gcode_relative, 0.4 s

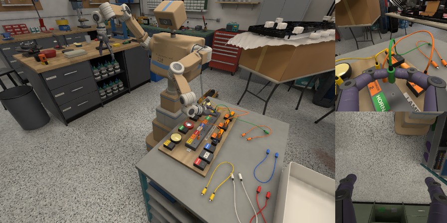R 431 -291 1221, 2 0 -100, 0 100 0, 126, tips 0 -74 146, 0 74 147. L 215 500 953, -83 44 -33, 48 88 -3, 7, tips 0 12 129, 0 -11 130. Base. Camera 1050 724 1551, -64 -48 -60, -60 80 0

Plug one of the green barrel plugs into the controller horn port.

T1 G91 G1 X0.0 Y0.5 Z0.2
T2 G91 G1 X1.3 Y-2.1 Z-20.2 A0.0 B0.0 C0.0 S0.0
T2 M100 (thumb) 0.0 2.0 2.0
T2 M100 (index) 0.0 -4.0 3.0
